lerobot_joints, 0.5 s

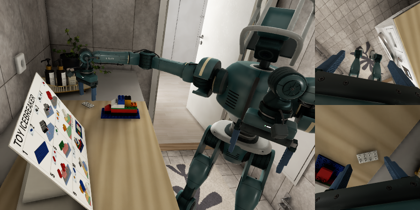R joints 71 91 -69 55 -91 92 -35, 291 -734 71, -1 0 -100, -3 -100 0, 82. L joints 116 26 -94 94 -67 96 -112, 438 79 222, 0 0 -100, 0 -100 0, 110. Torso joints 372. Base. Camera 957 57 562, -78 -43 -45, -53 84 12
{"right_j1.pos": 70.8, "right_j2.pos": 91.3, "right_j3.pos": -68.6, "right_j4.pos": 54.7, "right_j5.pos": -91.3, "right_j6.pos": 92.4, "right_j7.pos": -35.0, "right_grip.pos": 75, "left_j1.pos": 115.6, "left_j2.pos": 26.2, "left_j3.pos": -93.5, "left_j4.pos": 93.6, "left_j5.pos": -66.6, "left_j6.pos": 96.3, "left_j7.pos": -112.0, "left_grip.pos": 100, "t1.pos": 371.5, "forward.pos": 0.0, "left.pos": 0.0, "turn_left.pos": 0.0}

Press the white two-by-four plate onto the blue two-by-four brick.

{"right_j1.pos": 68.8, "right_j2.pos": 91.5, "right_j3.pos": -70.4, "right_j4.pos": 54.8, "right_j5.pos": -89.0, "right_j6.pos": 89.2, "right_j7.pos": -35.0, "right_grip.pos": 75, "left_j1.pos": 115.6, "left_j2.pos": 26.1, "left_j3.pos": -93.6, "left_j4.pos": 93.5, "left_j5.pos": -66.6, "left_j6.pos": 96.3, "left_j7.pos": -112.0, "left_grip.pos": 100, "t1.pos": 371.5, "forward.pos": -0.1, "left.pos": -0.3, "turn_left.pos": 0.0}
